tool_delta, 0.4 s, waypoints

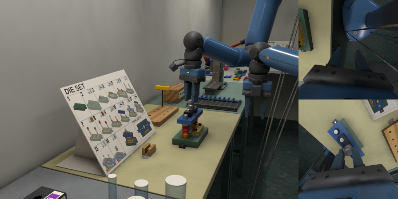R 166 284 1131, 0 100 0, -62 0 78, 27. L 384 318 1032, 0 100 0, 92 0 -40, 44. Base. Camera 450, 0 25 97, 100 0 0

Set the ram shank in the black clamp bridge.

R500500501500500436515 L500500500500500500500 B500500500
